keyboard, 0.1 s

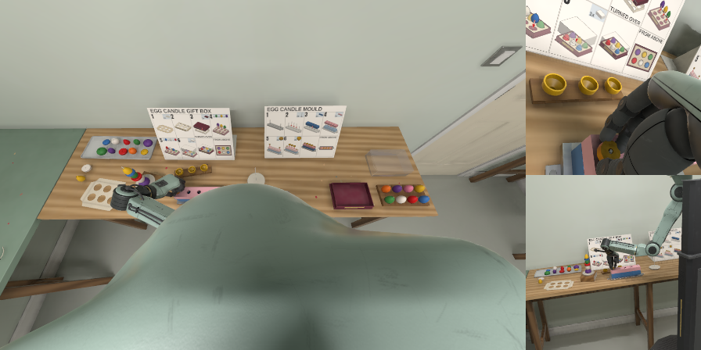R -429 812 312, -1 100 1, 56 -1 83, 17, tips 18 37 148, 30 73 149, 7 72 149, -13 52 68. Base. Camera 1714, 0 90 44, 100 0 0

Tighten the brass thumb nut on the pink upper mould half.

> q2 x14 thumb -1 -8 2 index 1 3 1 middle 0 4 2
